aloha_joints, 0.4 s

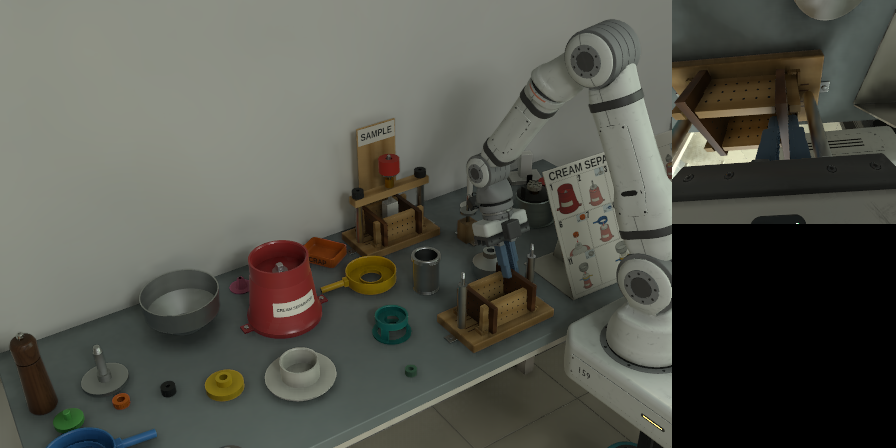R joints 81 18 130 5 54 7, 123 -302 96, 1 37 -93, -100 3 0, 9. Torso joints 420. Base. Camera 1117 695 1065, -43 -74 -52, -84 53 -6
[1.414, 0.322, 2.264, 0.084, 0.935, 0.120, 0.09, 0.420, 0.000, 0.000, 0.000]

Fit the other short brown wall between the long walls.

[1.414, 0.352, 2.271, 0.086, 0.898, 0.117, 0.00, 0.420, 0.000, 0.000, 0.000]
